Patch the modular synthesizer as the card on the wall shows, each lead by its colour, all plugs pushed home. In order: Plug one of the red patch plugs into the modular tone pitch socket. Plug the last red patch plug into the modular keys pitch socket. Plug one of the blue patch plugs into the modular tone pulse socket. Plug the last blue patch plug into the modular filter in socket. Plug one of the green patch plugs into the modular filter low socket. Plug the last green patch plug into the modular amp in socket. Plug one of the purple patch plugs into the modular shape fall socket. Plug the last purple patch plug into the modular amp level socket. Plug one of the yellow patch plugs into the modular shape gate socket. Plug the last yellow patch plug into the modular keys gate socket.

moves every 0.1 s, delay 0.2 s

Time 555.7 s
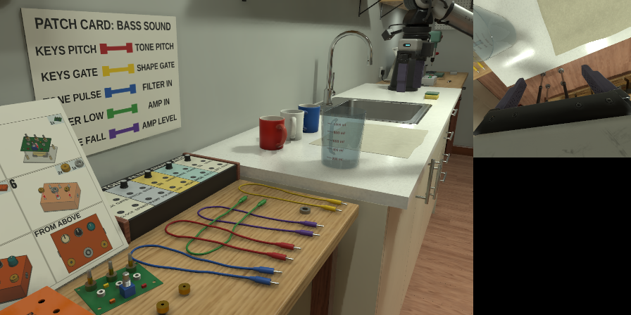C517 R617534516500600500567500575110e698515513

hold
B500501500
B501504501
B502509503
B503514504
B504519505
B504523506
B505526508
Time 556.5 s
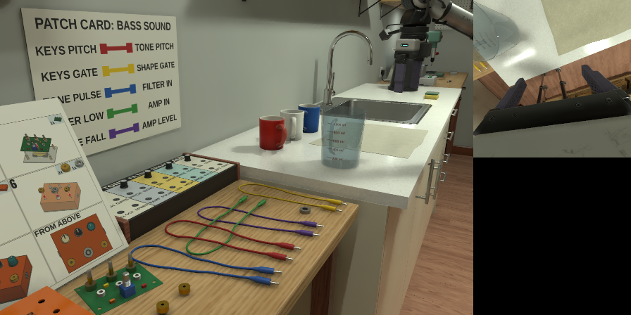C517 R612534513500600500566500575110e693515510

B506530509
B507534510
B507537510
B508540511
B508542512
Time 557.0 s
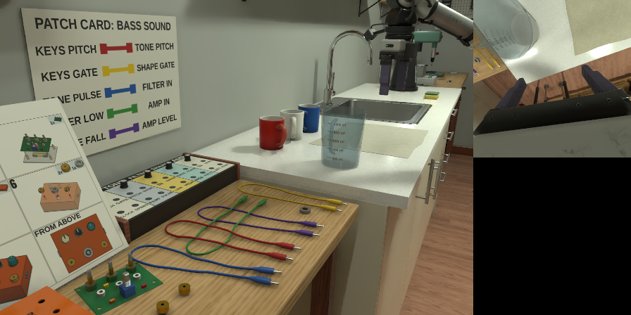C517 R597534501500600500564500577110e676515499

B509544513
B509546513
B509547513
B509547513
B509547513
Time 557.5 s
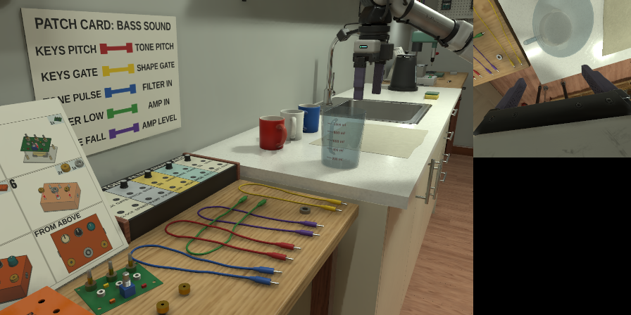C517 R572534480500600500560500580110e653515483

B509547513
B509547513
B509545513
B508543513
B508541512
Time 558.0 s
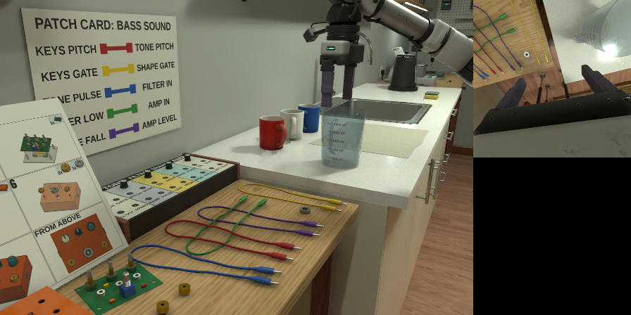C517 R551534460500600500557500582110e630515465

B507538511
B507535510
B506532509
B506529508
B505525507
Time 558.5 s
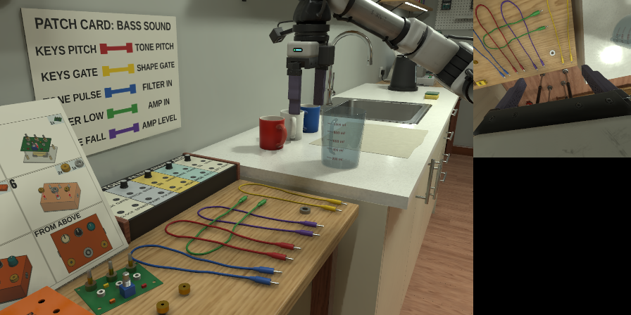C517 R532534441500600500553500585110e612515450

B504520506
B503515504
B502511503
B502507502
hold
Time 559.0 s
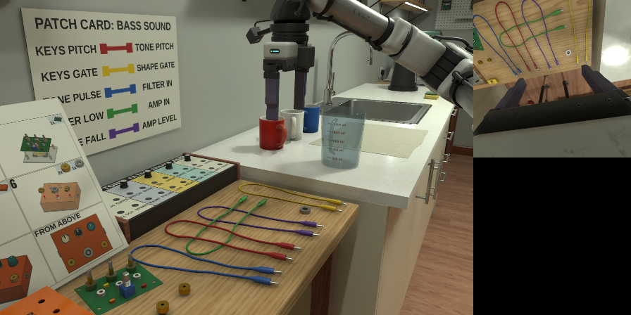C517 R523534431500600500551500586110e603515442

hold
hold
hold
hold
hold
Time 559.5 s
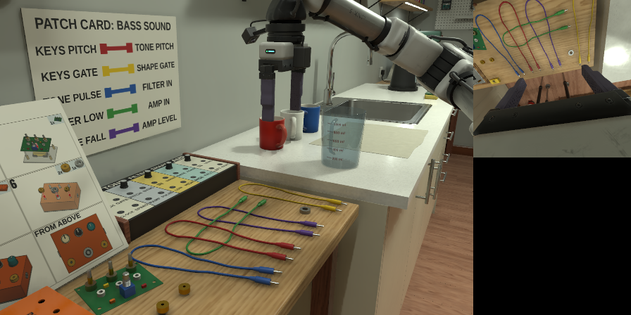C517 R522534430500600500551500586110e602515442

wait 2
R499500499
R497501497498501502500
R495502494497502503500e502501500
R493503492495503505500e504502500
R491503489493503506500e504502500
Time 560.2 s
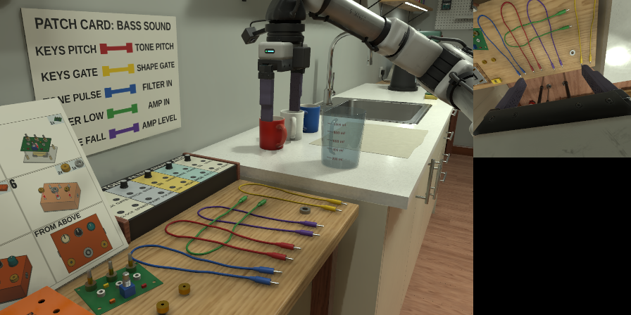C517 R520534429497600498552503585110e602516442

R489503486491504507500e505503500
R487503482490506508500e505504500
R485501480488507509500e507505500
R483499477485508510500e508506500
R481497475483510511500e509507500
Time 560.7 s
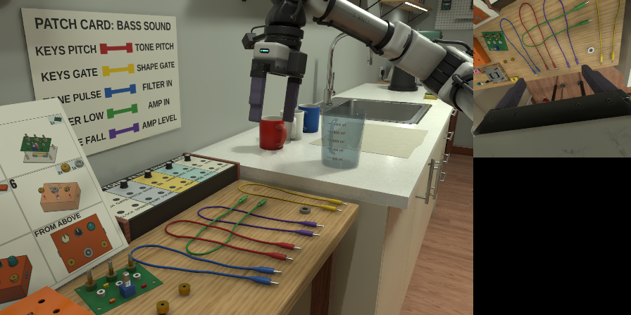C517 R515536421485597483558523578110e605517442

R480494473480511511500e509511501
R480489472478512511500e511509500
R479484472475514511500e510511500
R479479472473515511500e513510499
R479474474470516510500e513511499
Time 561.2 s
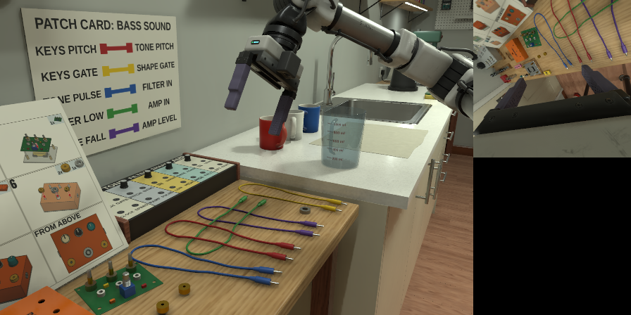C517 R505531407462582456564557551110e609521442

R479468477467517509500e513512499
R480462482463518508500e513515499
R482457489461519507500e514514498
R483454497458519506500e516513497
R485452505456519505500e515514497
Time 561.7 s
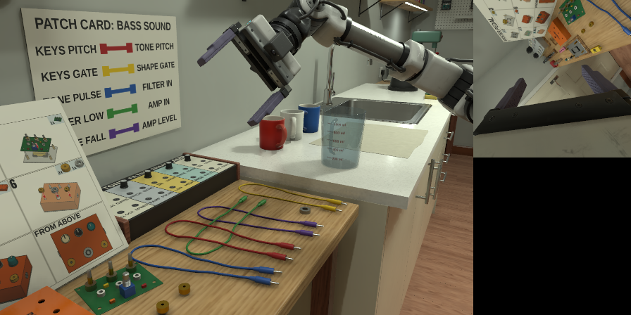C517 R495515397436541435561578490110e616526441

R488452516453519504500e514517497
R491453527451519503500e516516496
R494457537449519503500e516515495
R498463546448518502500
R502471554446517501500
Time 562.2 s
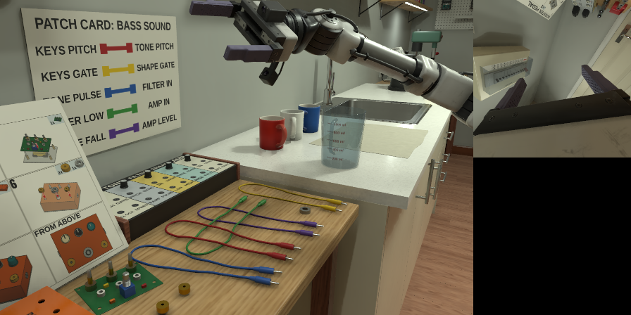C517 R489491406415488449543541420110e623533439

R506480559444516501500
R509490559442514500500
R510500550443511499500e512506495
R507508533448506496500e509501496
R498515515454501494500e502494500
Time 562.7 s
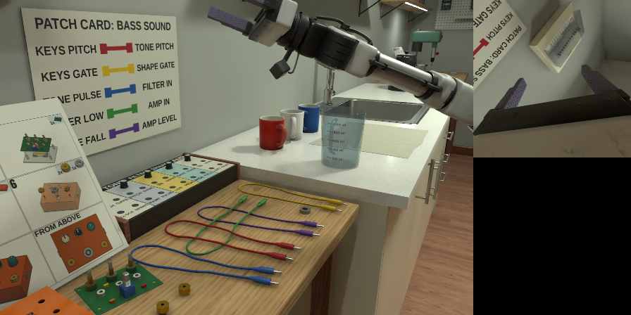C517 R492483433407463499520451415110e631538437

R489521503458498491500
R480532499458497488500
R473541499456498484500e481479507
R470554501454502480500e473483510
R470568502451506476500e469480510
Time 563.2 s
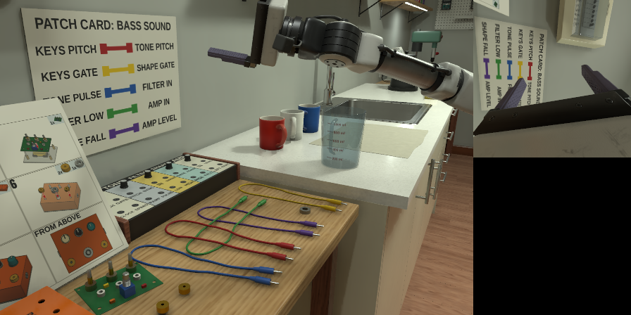C517 R485495437402490518505403475110e628530437

R476578503450512473500e467474508
R485584499451517470500e464475507
R496585495455521467500e463474505
R508581490459524466500e462475503
R519571485464526465500e463477501
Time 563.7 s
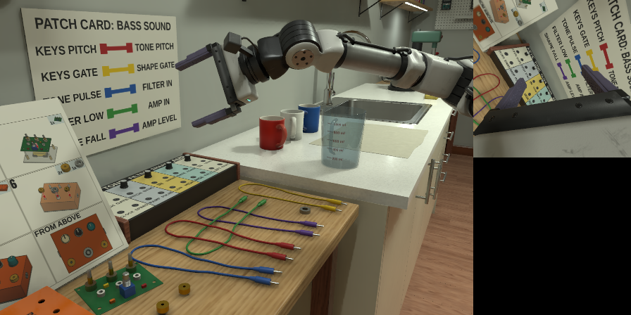C517 R475534437418554520465426558110e611520441

R526559481469527465500e463478499
R531546478474527465500e463478497
R534533477479527466500e465479495
R535521477484525467500e468481494
R534511477488523469500e470483493
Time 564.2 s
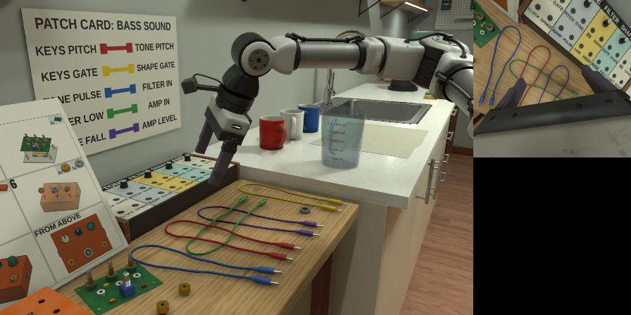C517 R488563427473596506478487597110e593509440

R531502478491520472500e473485493
R528496480493518474500e476487493
R525492482495516476500e478488493
R521490484497514479500e481490493
R517488486498511482500e484491493
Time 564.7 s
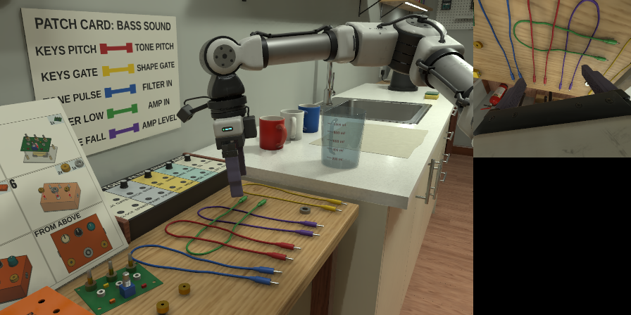C517 R504564417521597493512505599110e580502437

R514488488498509484500e486493494
R512489491499507487500
R509491493500506490500
R506493495500504492500
R503495496500502495500
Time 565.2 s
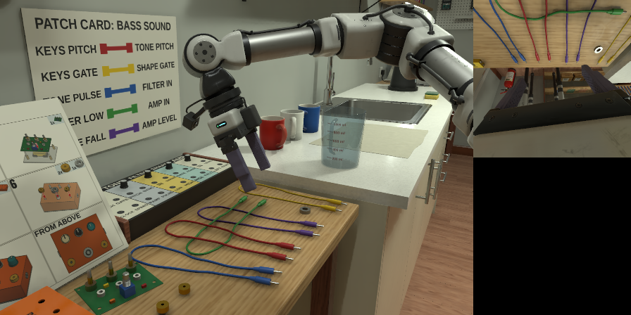C517 R511558411544589486528501596110e574498434

hold
hold
hold
R500509501498500497460
R500519501497500493460
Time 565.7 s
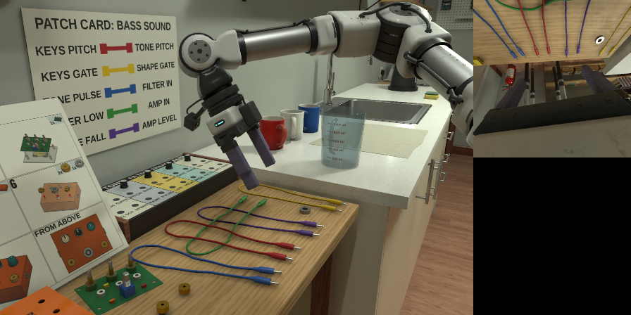C517 R512557410548587485530500595110e573498433

R499530501496500489460
R499535500496500488500e476524503
R500537500496500488460e476526502
R501534500496500489460e478525501
R501527500498500492460
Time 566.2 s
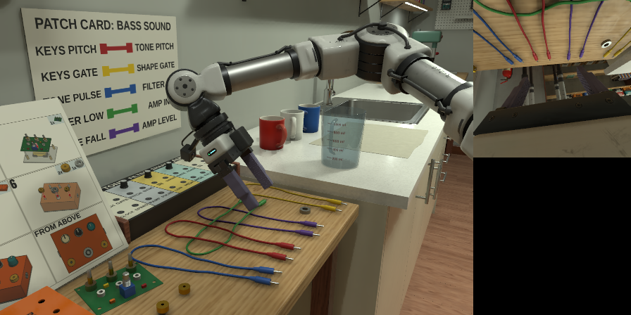C517 R511571411562576480530500595078e563508435

R500518500499500496460
R500510500500500499472e495504499
R500506500e496498498
R499502500500500500500e498496498
Re499497499
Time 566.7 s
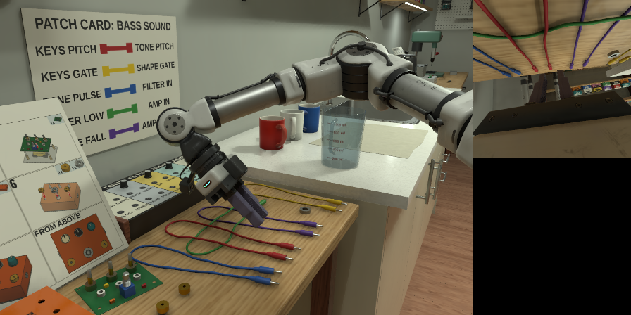C517 R512580411568571478530500595022e559514435

R500500500
hold
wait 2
R506500497500501500500
R512502494500502500500
R519504491500503500500
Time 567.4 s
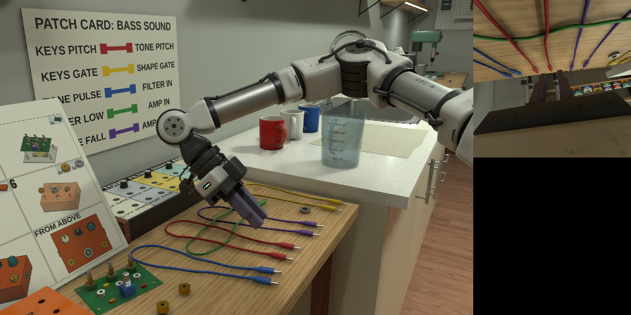C517 R512580411568570478530500595022e559513435

R521506489500504500500
R520509490500504500500
R516511492500504500500e514500504
R511512495e507501502
R505511497
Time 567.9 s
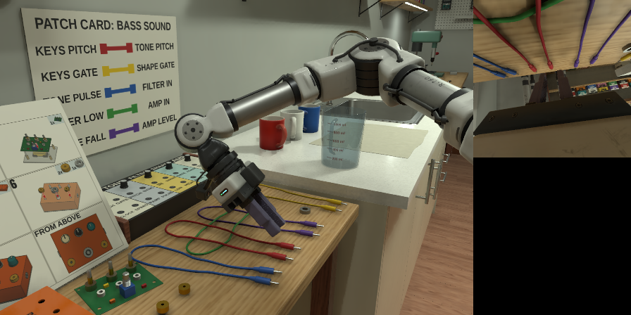C517 R521583406566571475536500593022e567513437

R501507499
hold
hold
hold
R500501500
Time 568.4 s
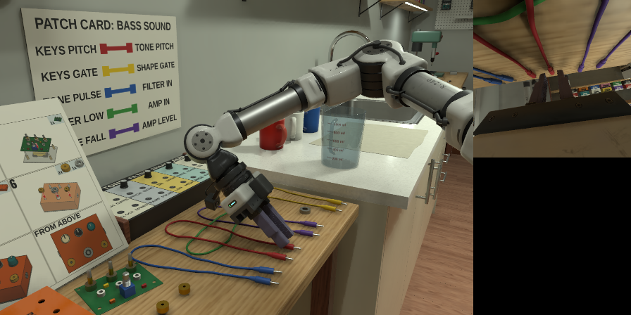C517 R523587405566571474537500593022e568514438

R500502500
R500503500
R500503500
R500504500
R500504500
R500504500
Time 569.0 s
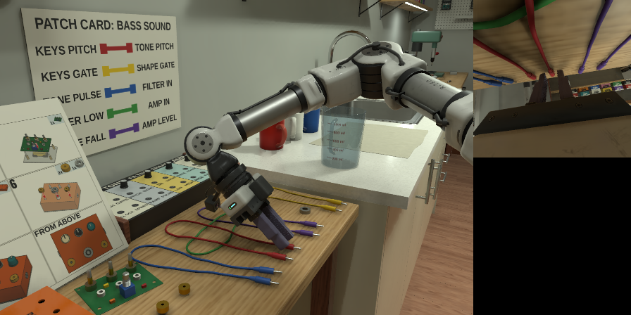C517 R523588405566571474537500593022e567514438

R500503500
R500500500
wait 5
R500500500500500500478
hold
hold
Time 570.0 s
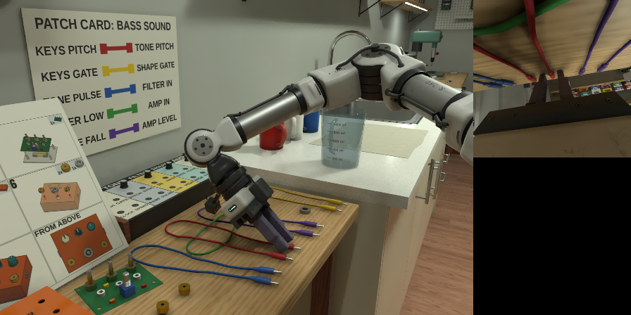C517 R523589405566571474537500593022e567515438

hold
hold
hold
hold
R497492502501500502500
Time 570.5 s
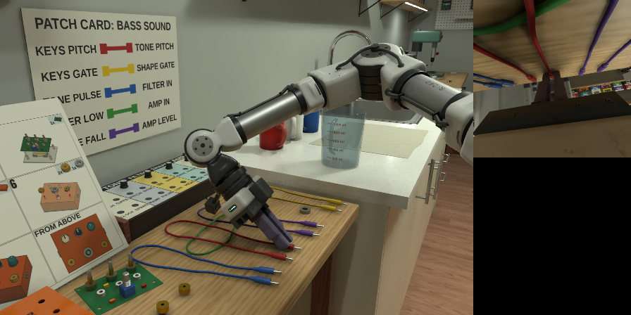C517 R523589405566571474537500593009e567515438

R494483503502500504500
R489474505505501509500
R484469507507501514500
R476464511509502518500
R468461515511502521500e516480496
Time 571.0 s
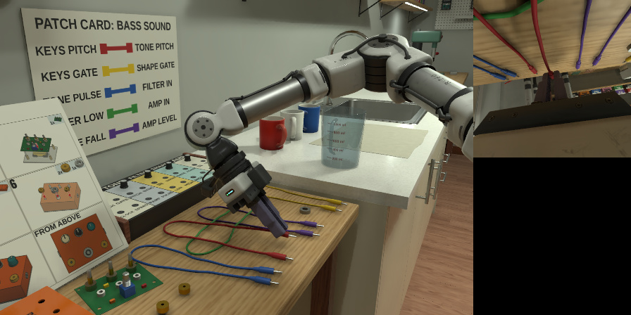C517 R519580407557579478538499592009e571508437

R459463518512502523500e512488498
R453468521512502524500e506500501
R448475524512502524500e499502501
R444481525513502524500e495509502
R441486526513502525500e491512503
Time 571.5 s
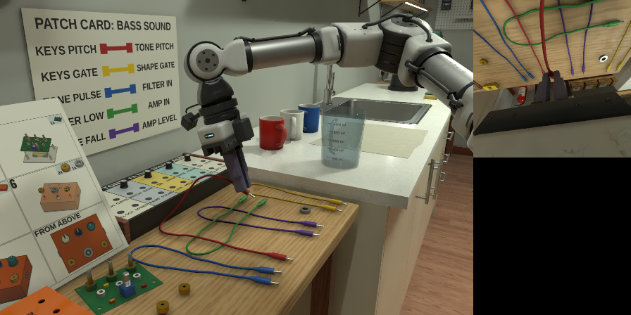C517 R498563416521598493542497591009e575503436

R440490526513502525500
R440490527513502525500
R440490527513502525500e490503498
R440492527513502525500e490503498
R441497527514502525500e490509500
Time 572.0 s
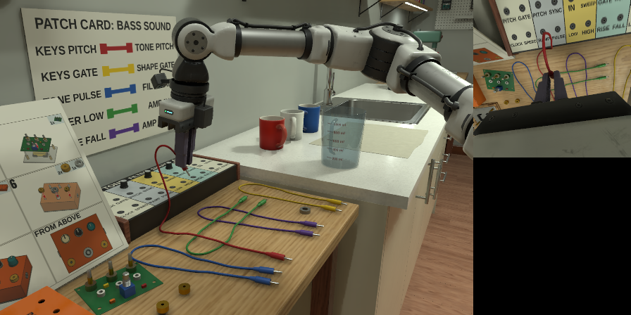C517 R468556429479597514547498588009e570507436

R447509524513502524500e492516503
R456521520512501522500e495521505
R470528514509501518500e499522506
R482530508507500514500e501521506
R491525504504500508500e501516504
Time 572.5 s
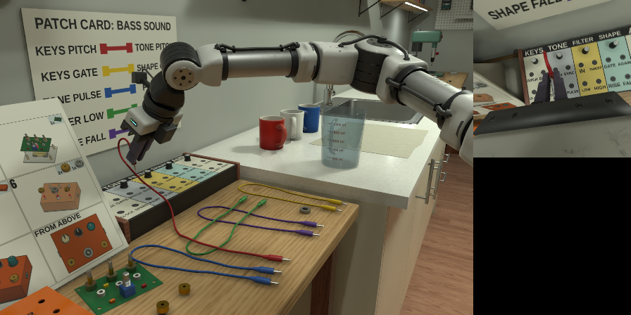C517 R444561440445577533551499586009e565514437

R496519502e499511502
R499511501
R500507501
hold
R500502500
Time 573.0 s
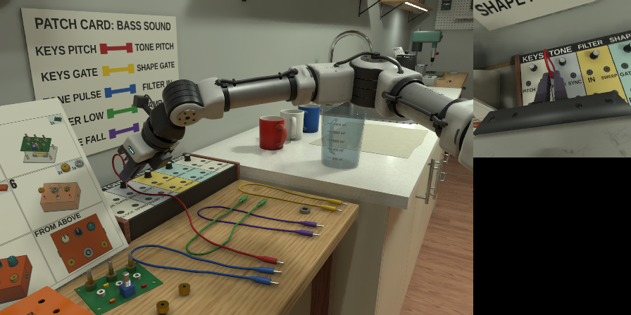C517 R441569441440572535551500586009e565520439

hold
hold
hold
hold
hold
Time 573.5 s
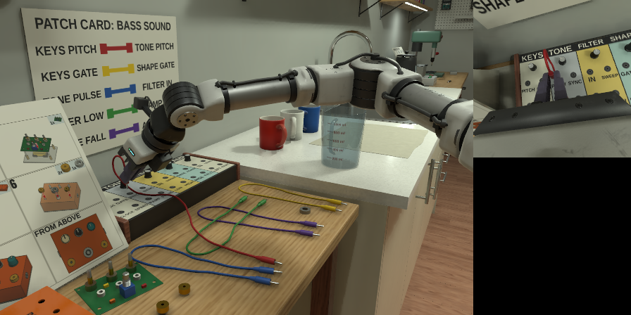C517 R441570441440572535551500586009e565520439

hold
R498502501
R497505501
R498508502
R501508502
R503505505
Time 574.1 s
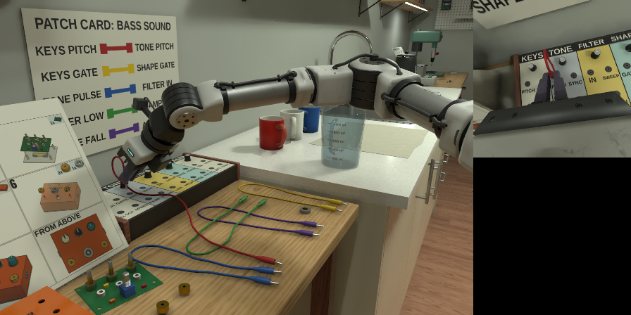C517 R440571441440572535551500586009e564521439

R505502507
R505500509
R505500508
R505499507e505497501
R504500506e505497501
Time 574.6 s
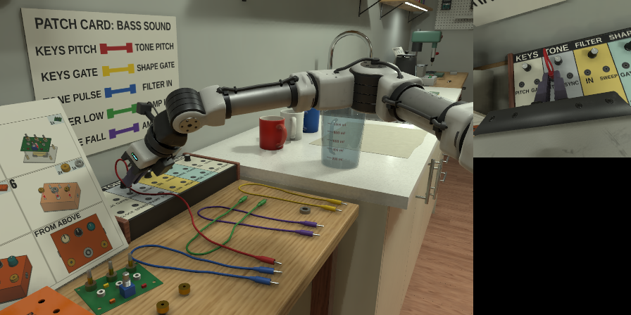C517 R442573444440572535551500586009e567522440

R501499501
R497500495
R494499491
R494498492
R497497495
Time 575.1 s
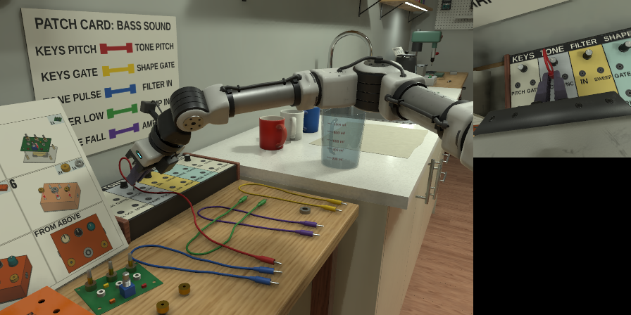C517 R443572445440572535551500586009e567522439

R499498498
hold
hold
hold
R500501500
R500504500
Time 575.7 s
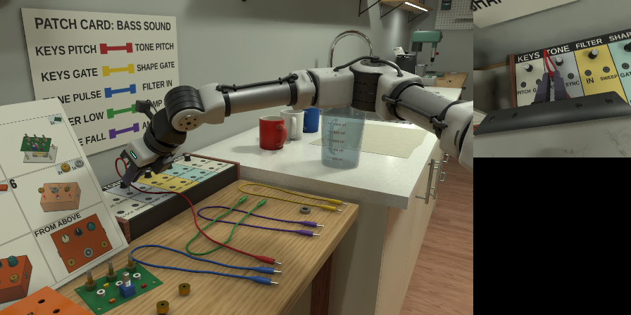C517 R442572443440572535551500586009e566521439

R500506500
R500506500
R500505500
R501506500
R500508500
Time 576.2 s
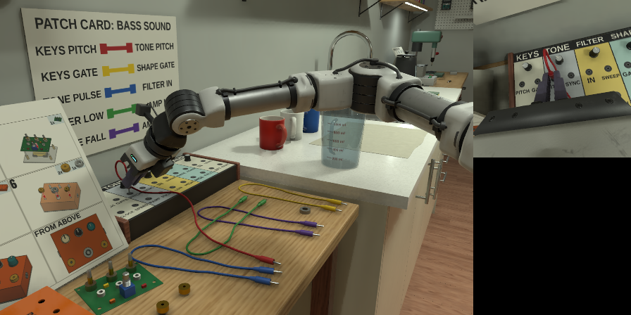C517 R442573443440572535551500586009e566523439

R500508500
R500508500e498499499
R500509500e497499499
R500510500e498503500
R500512500
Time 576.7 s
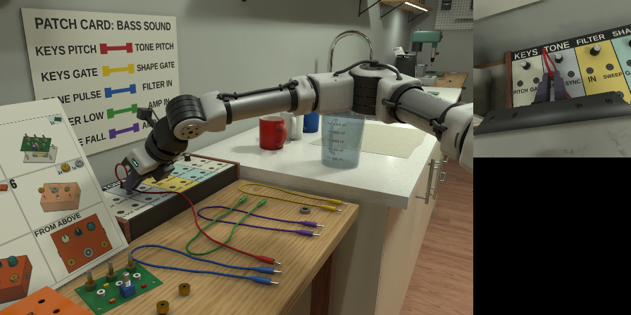C517 R442575443439571536551500586009e566523439

R500511500
hold
R499508500
R499505500
R499503500
R500500500
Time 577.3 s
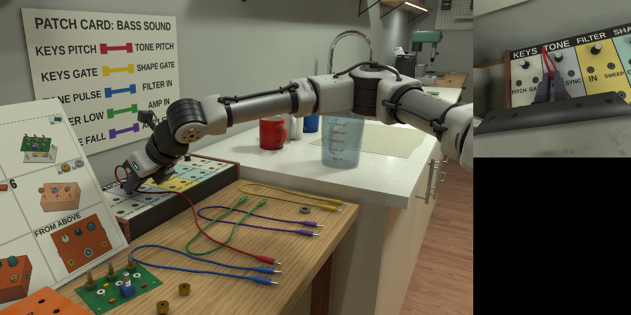C517 R442576443439571536551500586009e566524439

R500498500
hold
hold
R500498500500500500515
R500498500500500500513
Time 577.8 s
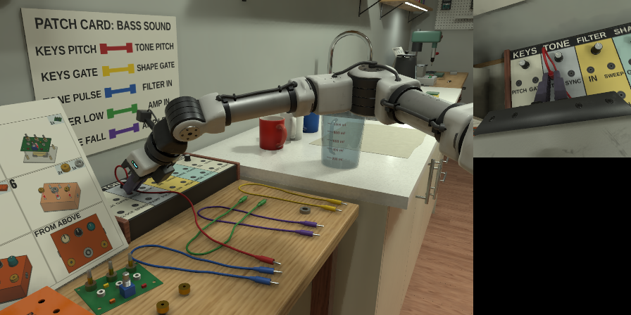C517 R442576443441572535551500586009e566524439

hold
hold
hold
hold
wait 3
R504492497
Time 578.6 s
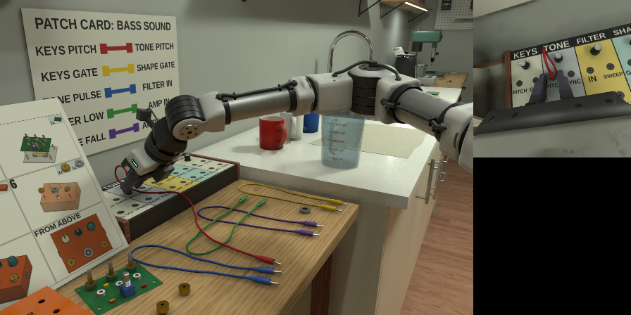C517 R442576443440572535551500586022e566523439

R509484494
R516477490497500494500e507479498
R521475487494500487500e503473495
R528472481490499481500e500471493
R536474475487498476500e497474492
R543478469486497473500e495477491
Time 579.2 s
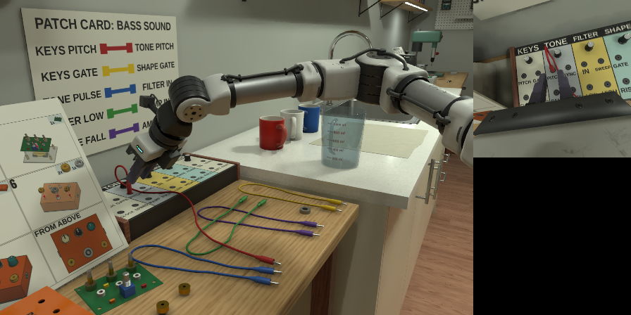C517 R449567439449580531550499586022e568514438

R546484464485497471500e491482491
R548491462485497471500e491489493
R549498461485498471500e490494495
R549506460485498471500e489501497
R548511460485498470500e487506498
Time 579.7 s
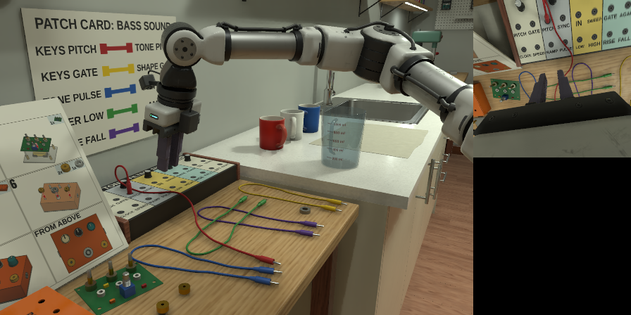C517 R474558421495600506545497589022e566506435

R546518462485497471500e486514500
R543523465485497471500e485520501
R538529470485497472500e483518499
R531532475487498474500e480515496
R523532482489499477500e480514495
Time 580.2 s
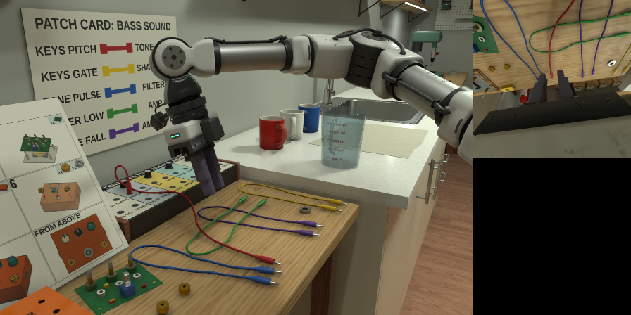C517 R494566404538591486540498592022e559512434

R516528488491499482500e480511494
R509521493494499488500e486507495
R506515495497499494500e493506498
R503510497
R501506499499500500500
